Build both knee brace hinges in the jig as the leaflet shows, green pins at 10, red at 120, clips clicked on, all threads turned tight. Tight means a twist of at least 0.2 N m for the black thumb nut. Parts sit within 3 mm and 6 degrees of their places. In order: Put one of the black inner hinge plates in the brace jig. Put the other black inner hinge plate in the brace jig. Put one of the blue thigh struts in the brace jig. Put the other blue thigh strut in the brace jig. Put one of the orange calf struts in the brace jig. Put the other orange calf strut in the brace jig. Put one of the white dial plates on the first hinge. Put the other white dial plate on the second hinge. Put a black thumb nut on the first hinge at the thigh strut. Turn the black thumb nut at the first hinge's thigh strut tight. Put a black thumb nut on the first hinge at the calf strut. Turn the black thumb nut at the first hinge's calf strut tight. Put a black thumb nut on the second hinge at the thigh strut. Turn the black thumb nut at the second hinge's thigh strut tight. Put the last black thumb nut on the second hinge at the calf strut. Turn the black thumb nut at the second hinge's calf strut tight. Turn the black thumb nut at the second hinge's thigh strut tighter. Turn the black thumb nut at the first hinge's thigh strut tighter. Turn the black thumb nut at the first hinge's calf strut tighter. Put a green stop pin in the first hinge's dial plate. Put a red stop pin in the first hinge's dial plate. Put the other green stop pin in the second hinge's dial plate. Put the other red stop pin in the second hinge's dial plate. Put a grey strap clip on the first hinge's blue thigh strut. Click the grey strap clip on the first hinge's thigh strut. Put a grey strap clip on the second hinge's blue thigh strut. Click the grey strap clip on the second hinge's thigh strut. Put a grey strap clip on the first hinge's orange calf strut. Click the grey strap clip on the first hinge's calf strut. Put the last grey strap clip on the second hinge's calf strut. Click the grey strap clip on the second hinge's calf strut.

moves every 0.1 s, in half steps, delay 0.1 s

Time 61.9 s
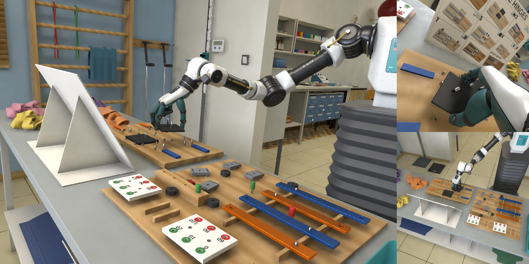C514 R479557502500600501410500457076t515504625i523596627m507594625r490543556l478542551e573521548

R492496611500462500500
R495512582498472500500
R498532553498484500500
R502544522
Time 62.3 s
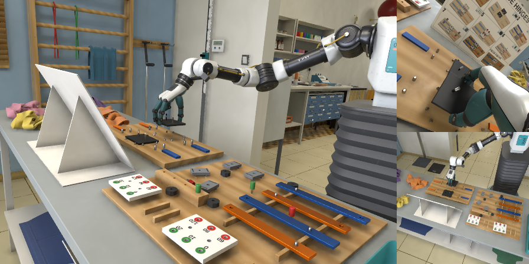C514 R477557520500600501421500439076t515504625i523596627m507594625r490543556l478542551e573512560

R503542506500498500500
R504524499
hold
hold
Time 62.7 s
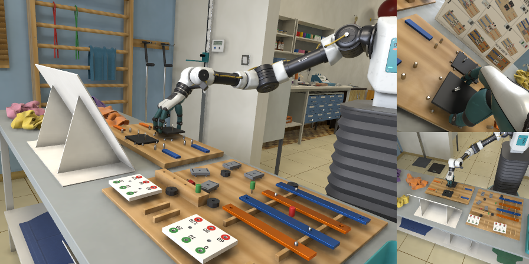C514 R477566523500600500423500436076t515504625i523596627m507594625r490543556l478542551e573514559

R504496499
hold
R504496499
hold
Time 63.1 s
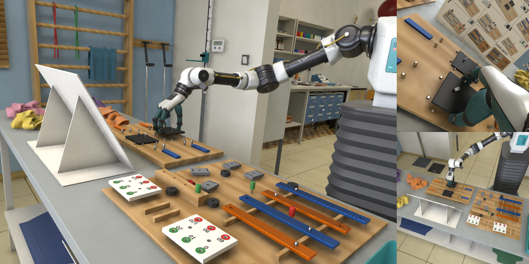C514 R477566523500600500423500436076t515504625i523596627m507594625r490543556l478542551e573514558

R504496501502500500500
R508502499504498501500
R509508496507496503500
R509510496
R506508499
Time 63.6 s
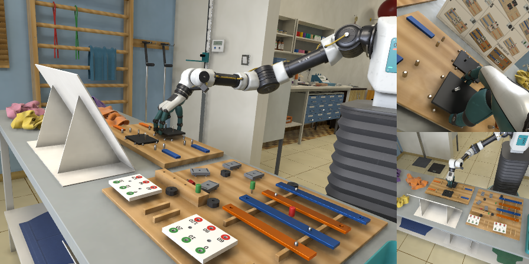C514 R478567522499600502424501435076t515504625i523596627m507594625r490543556l478542551e574515558

R504506501502500502500
R502506502
hold
R504500499
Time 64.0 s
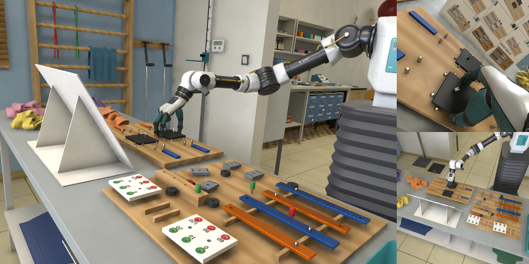C514 R478570523498600504424502435076t515504625i523596627m507594625r490543556l478542551e574516557

hold
R504498499
hold
hold
Rt500508500i500499500m500494500
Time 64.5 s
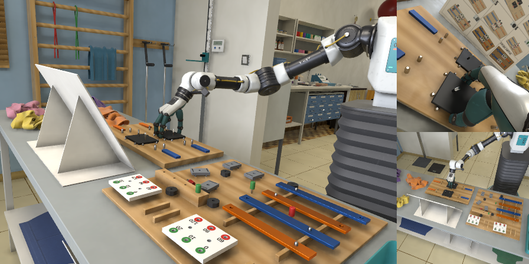C514 R478570522498600504424501435076t515504625i523596627m507594625r490543556l478542551e574517557

Rt500501500i500501500m500499500
Rt500498500i500502500m500502500
Rt500497500i500504499m500503500
hold
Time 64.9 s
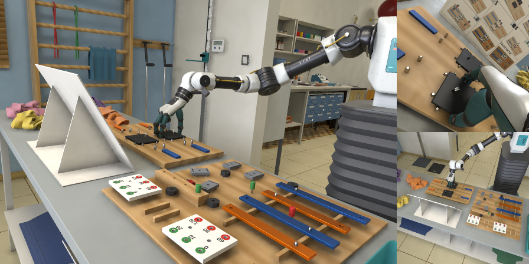C514 R478570523498600504424501435079t515503625i523597627m507595625r490543556l478542551e574517557

Rm500502500
R504494499
R504488499i500504499
R504466501500500500500t500510499i501496498m499488500r500497510l501497509
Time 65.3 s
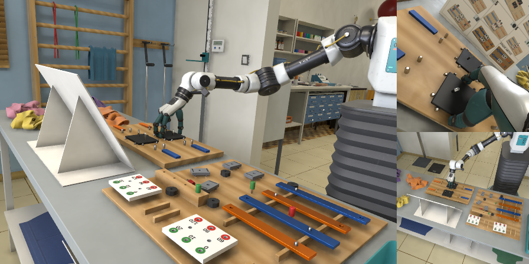C514 R478570522498600504424501435082t515501625i523597627m507598625r490543556l478542551e574516557

R502434500i501495498
R508424486t500510500i501493499m500488500
R521440462500502500500t500512500i500490499m500488500
R534468431500504498500t500511500i500488500m500488500
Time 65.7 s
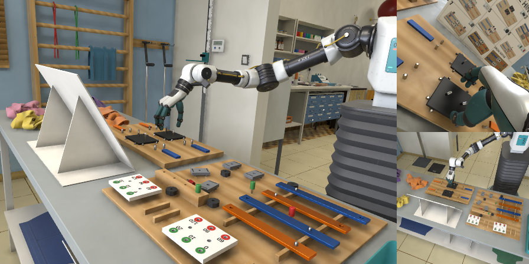C514 R478561522498600504424501435063t515510624i524592625m506586625r490540565l479539559e573512561

R544486407498504498500i500488500m500490500
R547494390498506500500t500502500i500488500m500495500
R551498387498506500500t500501500i500495500
R551496387500506500500t500501500i500495500m500499500
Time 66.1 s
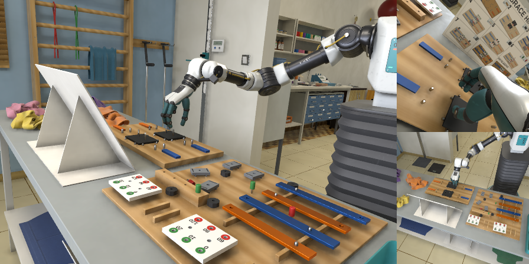C514 R486557505499600503422501437039t515521624i524576625m506573625r490540566l479539560e575518557

R551496387500504498500t500503500i500499500m500497500l500500499
R551496387498506498500t500499500m501500500l501500500
R551496387498506500500t500506499i500497499m500497499r500500499l500500499
R549496389500506500500t500499500i500499500m500501500r500501500l500500501
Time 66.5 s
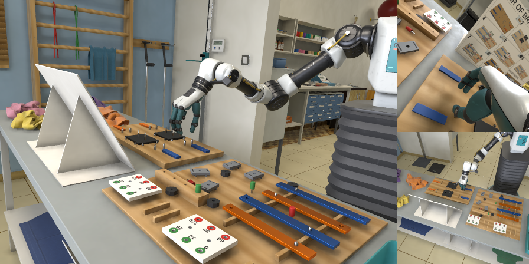C514 R496557480500600502419501441035t515522624i524573625m507571625r490540566l479539559e581533533

R549496389500504500500t500499500
R551498389498506500500r500500501
R551496389498506500500
R551496389500506500500l500500499
